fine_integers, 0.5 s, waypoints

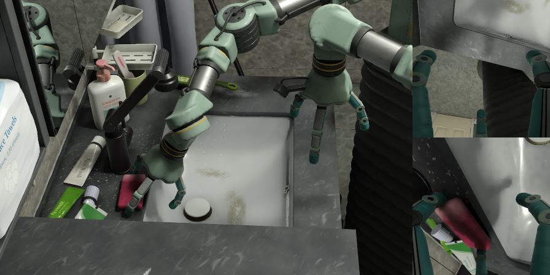R 710 -300 818, 36 -30 -88, 20 95 -24, 119, tips 0 -67 146, 58 33 147, -59 34 146. L 452 -6 1046, 0 0 -100, 0 -100 0, 142, tips 0 82 147, 71 -41 147, -71 -41 147. Camera 1240 669 1909, -45 -61 -65, -77 63 -6
70953,-29972,81818,2154,27041,-3847,11859,0,-6709,14645,5791,3349,14654,-5862,3425,14641,45248,-552,104578,-31399,-7,33,14210,0,8201,14657,7110,-4105,14652,-7110,-4104,14653

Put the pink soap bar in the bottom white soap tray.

70943,-29962,81808,2153,27045,-3846,9597,0,-6131,14874,4558,2631,14768,-4620,2547,14821,45256,-554,104567,-31393,0,42,14210,0,8201,14657,7110,-4106,14652,-7110,-4104,14653
